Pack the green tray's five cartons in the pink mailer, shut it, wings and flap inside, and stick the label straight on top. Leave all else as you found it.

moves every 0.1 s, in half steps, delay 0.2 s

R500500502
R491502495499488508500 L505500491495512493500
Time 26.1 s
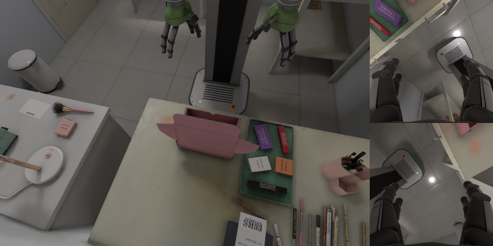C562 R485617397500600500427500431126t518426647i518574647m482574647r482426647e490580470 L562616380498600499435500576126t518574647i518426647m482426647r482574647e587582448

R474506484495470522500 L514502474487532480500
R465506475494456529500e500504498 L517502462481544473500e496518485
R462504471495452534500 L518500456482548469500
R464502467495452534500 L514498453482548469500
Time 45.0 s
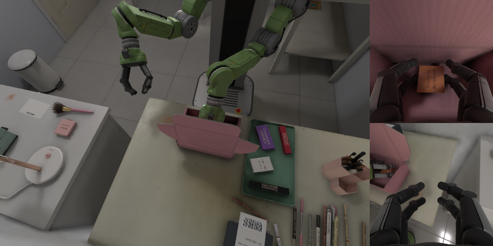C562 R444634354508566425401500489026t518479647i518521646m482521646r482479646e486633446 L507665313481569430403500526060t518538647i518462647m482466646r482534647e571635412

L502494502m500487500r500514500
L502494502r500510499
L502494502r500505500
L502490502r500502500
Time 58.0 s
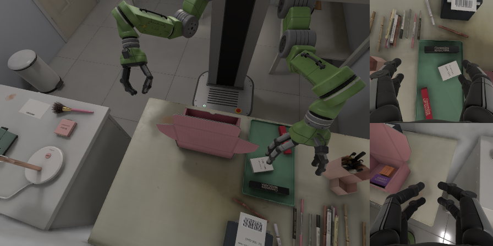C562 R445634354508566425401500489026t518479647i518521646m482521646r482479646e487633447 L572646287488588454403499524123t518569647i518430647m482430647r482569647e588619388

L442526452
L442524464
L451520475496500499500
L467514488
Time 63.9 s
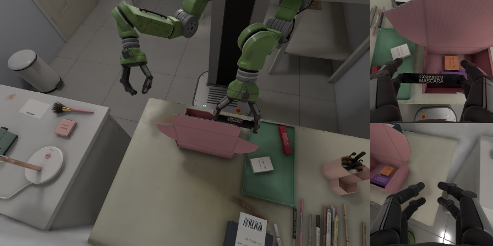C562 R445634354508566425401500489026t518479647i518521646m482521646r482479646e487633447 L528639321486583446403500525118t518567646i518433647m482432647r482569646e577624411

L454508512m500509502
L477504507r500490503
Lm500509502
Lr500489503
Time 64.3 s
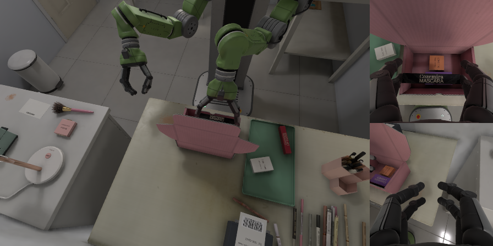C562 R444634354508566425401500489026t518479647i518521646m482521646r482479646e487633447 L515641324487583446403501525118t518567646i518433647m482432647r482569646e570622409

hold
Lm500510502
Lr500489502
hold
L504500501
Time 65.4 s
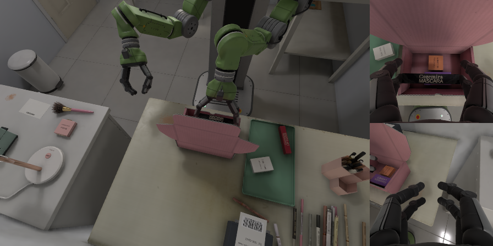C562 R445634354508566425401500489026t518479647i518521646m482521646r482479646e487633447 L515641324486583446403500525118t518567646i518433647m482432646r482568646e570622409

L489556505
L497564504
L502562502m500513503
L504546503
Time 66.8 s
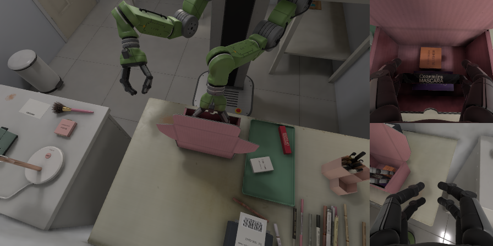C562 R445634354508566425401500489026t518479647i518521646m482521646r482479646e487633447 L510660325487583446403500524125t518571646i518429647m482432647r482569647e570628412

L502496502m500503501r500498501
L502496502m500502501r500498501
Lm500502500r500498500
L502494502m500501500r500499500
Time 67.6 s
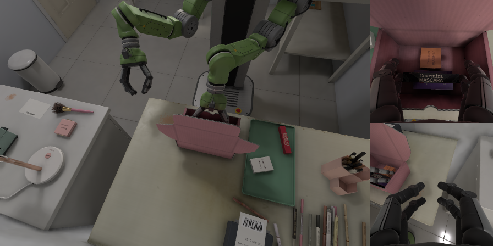C562 R445634354508566425401500489026t518479647i518521646m482521646r482479646e487633447 L510658325487583446403501524126t518574646i518426647m482429648r482571648e570627412

L515412522496518503500m500498499r500503499
L524416519496530503500m500497499
L535434513495536505500
L544452506495538505500
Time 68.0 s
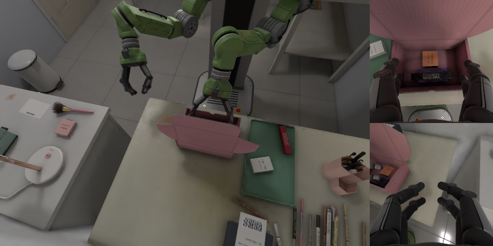C562 R444634354508566425401500489026t518479647i518521646m482521646r482479646e487633447 L512643329480581445406499533126t518574646i518426647m482428647r482572647e572625414

L559470498495538505500
L572478493495538505500r500501500
L586486487495538507500e542510504
L597490483495538507500e541508495
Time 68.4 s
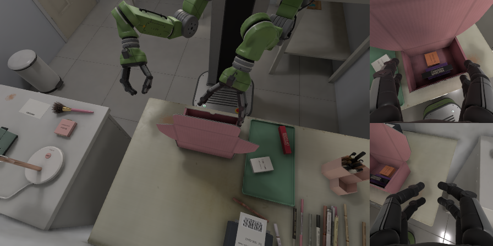C562 R445634354508566425401500489026t518479647i518521646m482521646r482479646e487633447 L521634330462578450418498558126t518574646i518426647m482426647r482573647e579625416

L606496478495538505500e538502487
L610500474495538505500e537494477
L613508473495538505500e537492465
L611514470495538505500
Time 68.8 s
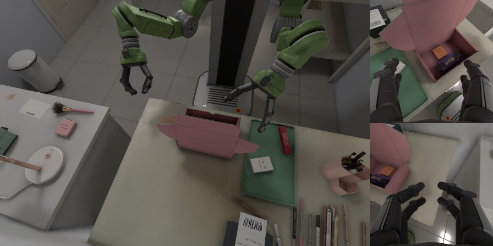C562 R445634354508566425401500489026t518479647i518521646m482521646r482479646e486633446 L541632326446574460438497578126t518574646i518426647m482426647r482574647e588626415

L605522472495538507500
L594526474497538508500
L584532477497538506500
L576536478495538505500
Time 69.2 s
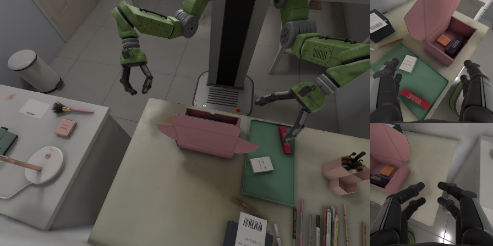C562 R445634354508566425401500489026t518479647i518521646m482521646r482479646e487633447 L564636320433570475462497592126t518574646i518426647m482426647r482574647e597624407

L565544482495538505500
L552550487495536505500
L534548490497528506500
L519540496497520504500
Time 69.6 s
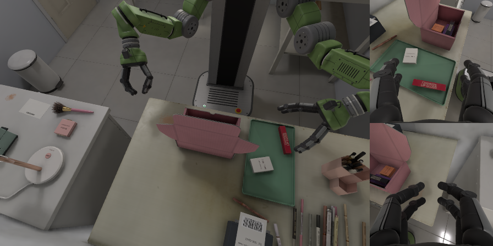C562 R445634354508566425401500489026t518479647i518521646m482521646r482479646e487633447 L579645316425566493490499599126t518574646i518426647m482426647r482574647e605619395

L506524501
hold
hold
L500498502500500500500
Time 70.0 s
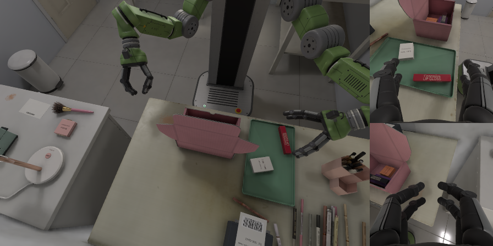C562 R445634354508566425401500489026t518479647i518521646m482521646r482479646e487633447 L582652315423564502502500600126t518574646i518426647m482426647r482574647e609618388

hold
hold
hold
hold
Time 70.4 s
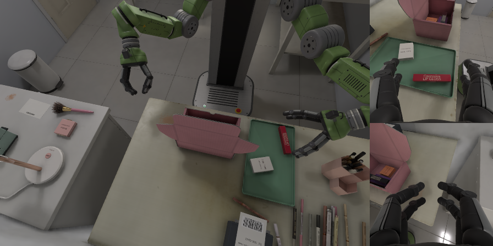C562 R445634354508566425401500489026t518479647i518521646m482521646r482479646e487633447 L582652315423564502502500600126t518574646i518426647m482426647r482574647e609618388

hold
L498498502
hold
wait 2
L496518503t500494500i500505500m500505500r500495500
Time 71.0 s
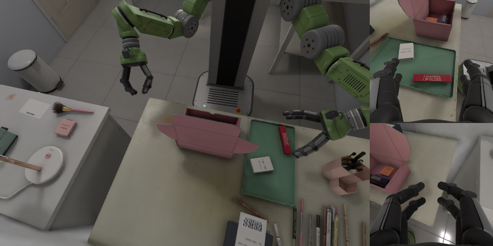C562 R445634354508566425401500489026t518479647i518521646m482521646r482479646e487633447 L582652315423564502502500600126t518574646i518426647m482426647r482574647e608618388

L489538505500500498500
L487546504t500495500m500504500
L490536503t500500501r500499500
L492524497t500496502i500507502m500507502r500493502
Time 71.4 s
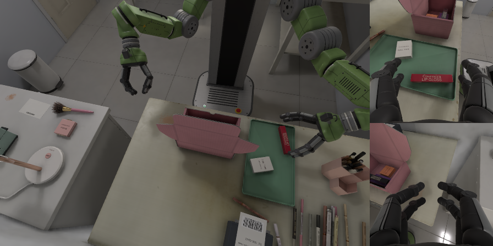C562 R445634354508566425401500489026t518479647i518521646m482521646r482479646e487633447 L580657315424564502502500600122t518569647i518431647m482431647r482569647e608620388

L495516491t500501500i500501500m500501500r500499500
L498512488t500497500i500506501m500506501r500494501
L499512492t500501499i500498499m500498499r500502499
L501508496498498500500t500498500i500502500m500502500r500498500
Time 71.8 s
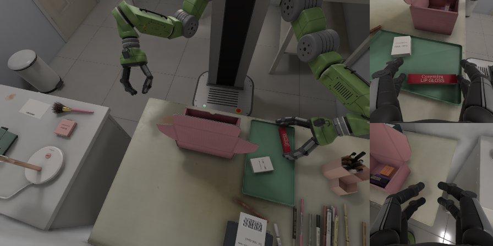C562 R445634354508566425401500489026t518479647i518521646m482521646r482479646e487633447 L579662314424564502502500600117t518567648i518434648m482435648r482566648e607622388

Lt500501499i500497499m500496499r500503499
Lm500497499
hold
Lt500497500i500501499m500501499r500499499
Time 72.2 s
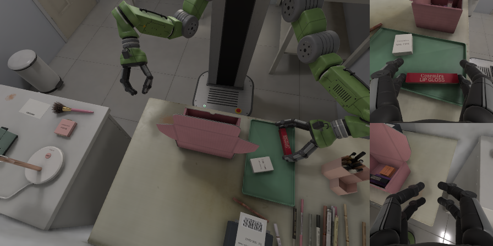C562 R445634354508566425401500489026t518479647i518521646m482521646r482479646e487633447 L579664313424565501501500600116t518566647i518434647m482434647r482566647e607622387

Lt500494500i500504500m500504500r500496500
Li500504500m500505500r500496500
Li500504500m500505500r500495500
Lt500498500i500504500m500504500
Lm500503500r500497500
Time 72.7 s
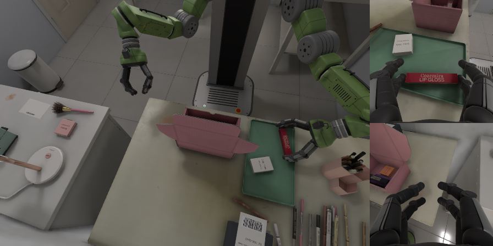C562 R445634354508566425401500489026t518479647i518521646m482521646r482479646e487633447 L579664313424565501501500600109t518562647i518436647m482436647r482564647e607622387

Lt500501501i500503501m500505501r500496501
Lt500498502i500507502m500510502r500491502
Lt500497501i500507501
Lt500495500i500507500m500511501r500489501
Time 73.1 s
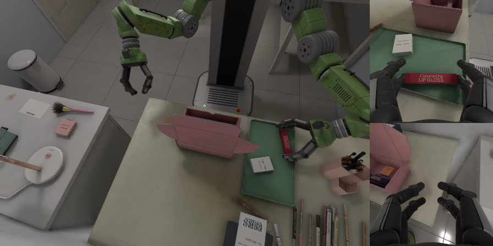C562 R445634354508566425401500489026t518479647i518521646m482521646r482479646e487633447 L579664313424565501501500600104t518560647i518440647m482439646r482562647e607622387

hold
hold
L500492502t500504499i500492499m500501500r500498500
L496468503500496500500t500504499e497500506
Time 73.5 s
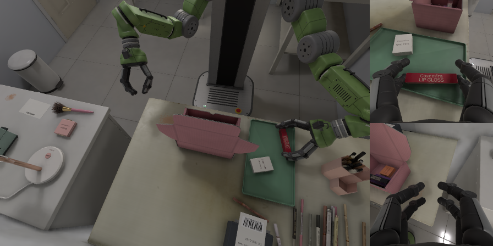C562 R445634354508566425401500489026t518479647i518521646m482521646r482479646e487633447 L579664313424565501501500600092t518556648i518448648m482440647r482561647e607622387

L489444505500490498500r500497500e492502515
L477432505499480496500
L465434507498472498500
L454444510498466498500m500503501r500496501
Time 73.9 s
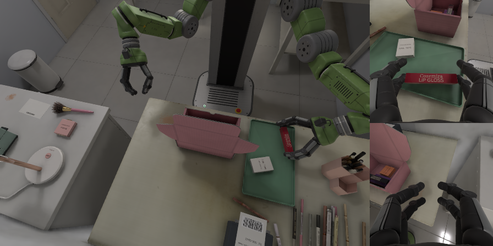C562 R445634354508566425401500489026t518479647i518521646m482521646r482479646e487633447 L578658313424565498498500600102t518559647i518441647m482439646r482562646e607622389

L450456510500464498500m500504501
L449464507498462500500r500495501
L449470507498462500500m500505501
L444474509498462500500r500495501
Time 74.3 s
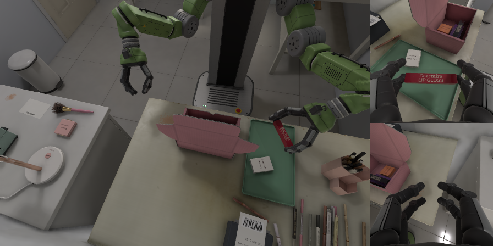C562 R445634354508566425401500489026t518479647i518521646m482521646r482479646e487633447 L570647314428567480475501597103t518559647i518441647m482438646r482561646e601626399

L438476508498462500500m500506501
L428478509496462499500r500494501
L418478507496462499500
L410484506498462500500m500507501
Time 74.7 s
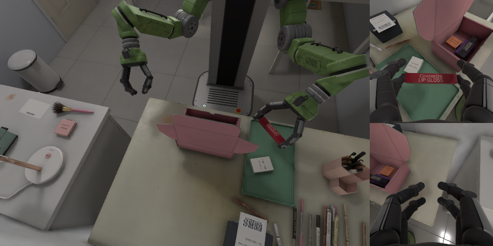C562 R445634354508566425401500489026t518479647i518521646m482521646r482479646e487633447 L558641314438567460449503586103t518560647i518441647m482438646r482561646e595630410

L407490504498462502500r500493501
L413498502498462502500
L425500500497460504500m500508501
L434502499497460504500
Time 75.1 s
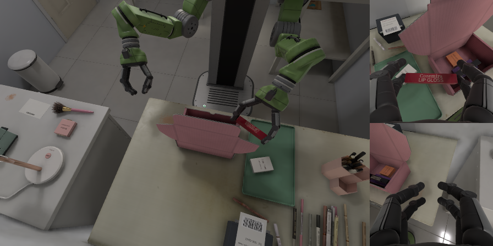C562 R445634354508566425401500489026t518479647i518521646m482521646r482479646e487633447 L540638315451567444427504568103t518560647i518441647m482439646r482561646e588631416

L437502500497462504500r500492501
L437504502499462504500
L437506504499464504500m500508501
L445508505499472504500m500509501
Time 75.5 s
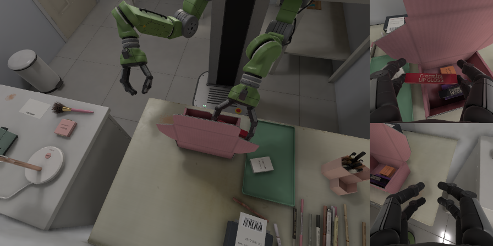C562 R445634354508566425401500489026t518479647i518521646m482521646r482479646e487633447 L525638314468565431411503545103t518560647i518441647m482439646r482561646e581631416

L457510506499484504500r500491501
L477508505
L494502503500498502500
Lm500509501
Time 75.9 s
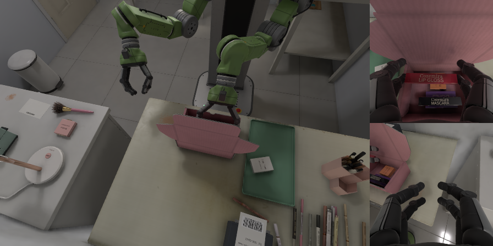C562 R444634354508566425401500489026t518479647i518521646m482521646r482479646e487633447 L513640314481564426403501525103t518560647i518441647m482440646r482561646e573629414

Lm500510501
Lr500490502
hold
L504498501
Lm500510501r500489501
L504498501
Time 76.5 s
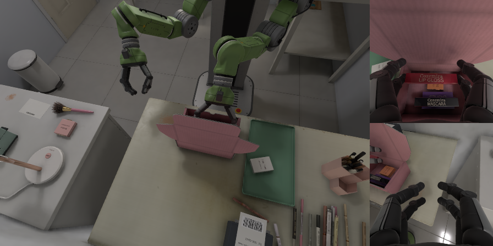C562 R445634354508566425401500489026t518479647i518521646m482521646r482479646e487633447 L512641315481564426403500525103t518560647i518441647m482440646r482561646e573629414

hold
Lr500489501
Lm500511501
L494506503
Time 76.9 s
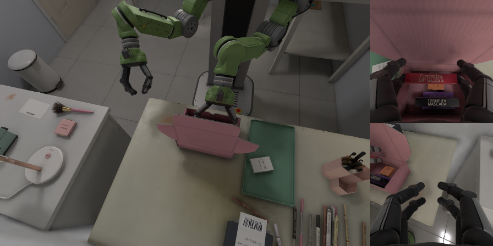C562 R445634354508566425401500489026t518479647i518521646m482521646r482479646e487633447 L512641314481564426403500525103t518560647i518441647m482439646r482560646e573629414

L479518507r500489502
L475534509m500512502r500488502
L481550508
L491562505
L500566502
